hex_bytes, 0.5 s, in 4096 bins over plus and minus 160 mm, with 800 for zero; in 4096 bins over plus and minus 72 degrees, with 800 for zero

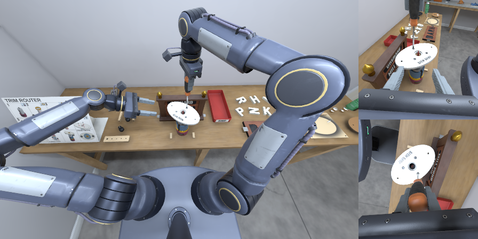R 42 360 423, 0 100 0, -34 0 94, 29. L -125 439 357, 86 47 21, 23 1 -97, 60. Base. Head -3 56. Camera 728, 0 83 55, 100 0 0

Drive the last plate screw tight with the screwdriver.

7FF7FF7A87F780A7DEFF880080080080080080073C800800800800800
